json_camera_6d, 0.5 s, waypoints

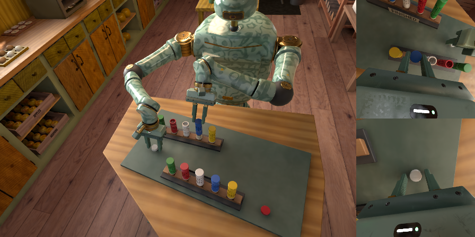R -104 124 959, 5 78 62, -93 -20 32, 46. L 83 6 881, -9 94 32, -93 -19 32, 28. Base. Camera 808, -11 -67 -74
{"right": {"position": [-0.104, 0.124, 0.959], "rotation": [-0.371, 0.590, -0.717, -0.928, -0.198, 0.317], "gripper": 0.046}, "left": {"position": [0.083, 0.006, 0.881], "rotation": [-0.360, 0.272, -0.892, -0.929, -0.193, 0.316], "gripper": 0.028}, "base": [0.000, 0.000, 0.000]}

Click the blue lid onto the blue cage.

{"right": {"position": [-0.104, 0.124, 0.959], "rotation": [-0.371, 0.590, -0.717, -0.928, -0.198, 0.317], "gripper": 0.046}, "left": {"position": [0.085, 0.019, 0.895], "rotation": [-0.359, 0.273, -0.893, -0.929, -0.193, 0.315], "gripper": 0.020}, "base": [0.000, 0.000, 0.000]}
